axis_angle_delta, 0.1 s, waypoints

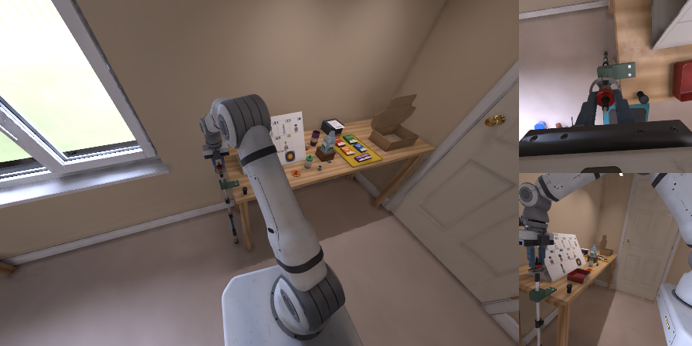R 659 179 161, 0 0 -100, 5 -100 0, 27. Camera 3 131 749, 68 -16 -71, -23 -97 0

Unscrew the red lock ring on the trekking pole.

position: 0.0 0.0 0.2; rotation: 0.40 -0.44 -0.80 0.7; gripper: 0.0
